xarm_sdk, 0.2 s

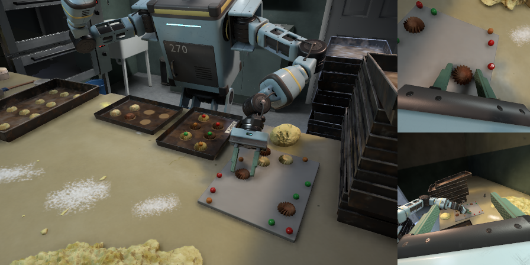R 470 -76 513, 27 96 -7, 96 -27 6, 110. L 612 451 32, 72 8 -69, 10 -99 -1, 48. Base. Camera 1246 623 546, -77 -38 -51, -44 90 -1
right.set_servo_cartesian([470.2, -76.2, 512.7, 140.0, -84.6, 114.2])
right.set_gripper_position(850)
left.set_servo_cartesian([612.0, 451.5, 31.9, -179.1, -46.1, 5.1])
left.set_gripper_position(368)
base.move(0.0, 0.0, 0.0)

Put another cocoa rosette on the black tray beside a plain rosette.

right.set_servo_cartesian([470.1, -76.3, 512.8, 139.7, -84.6, 114.4])
left.set_servo_cartesian([612.0, 451.5, 28.9, -179.1, -46.2, 5.2])
left.set_gripper_position(345)
